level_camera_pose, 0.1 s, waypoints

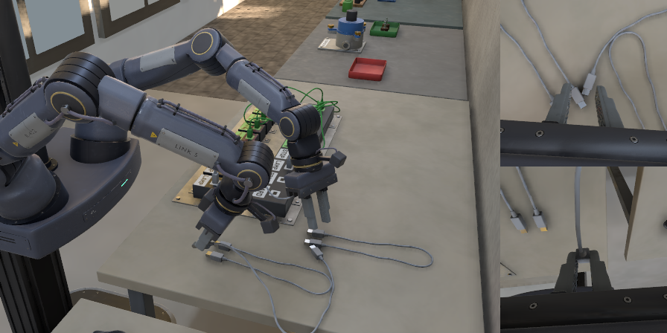R -93 639 802, -43 88 20, -41 1 -91, 15. L 150 668 909, 21 94 -28, -78 -1 -62, 30. Base. Camera 754, 0 50 86, 100 0 0
R477660451457588520459501409015 L537667477521594472422499438030 B500500500

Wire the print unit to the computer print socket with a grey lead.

R488652434478597509460500409000 L537674471517592465411500455030
